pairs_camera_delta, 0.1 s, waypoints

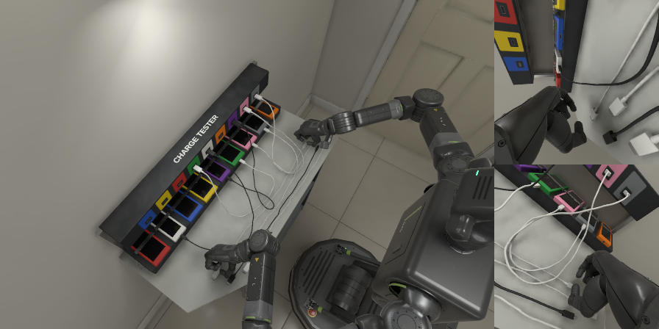R 238 -89 1202, 1 48 88, -84 -47 26, 5, tips 17 32 106, 18 62 108, 6 43 74, -10 40 66, -22 39 60. L -103 350 955, -36 87 34, 85 46 -26, 11, tips 18 -29 106, 18 -66 108, 7 -44 74, -10 -40 66, -21 -39 60. Base. Camera 1049, -1 -48 -88

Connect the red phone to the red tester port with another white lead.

R: position x=-5 y=+15 z=+16 rotation rx=+0.1 ry=+1.4 rz=+1.0 thumb thumb_x=+0 thumb_y=+0 thumb_z=+1 index index_x=+0 index_y=+0 index_z=+0 middle middle_x=+0 middle_y=+0 middle_z=+0 ring ring_x=+0 ring_y=+0 ring_z=+0 little little_x=+0 little_y=+0 little_z=+0 | L: position x=-3 y=+12 z=+26 rotation rx=+0.0 ry=+0.0 rz=+0.0 grip=+1 thumb thumb_x=+0 thumb_y=+1 thumb_z=+0 index index_x=-1 index_y=+1 index_z=+0 middle middle_x=+0 middle_y=+1 middle_z=+0 ring ring_x=+0 ring_y=+0 ring_z=+0 little little_x=+0 little_y=+0 little_z=+0 | base forward=+0 left=+0 turn_left=+0.0
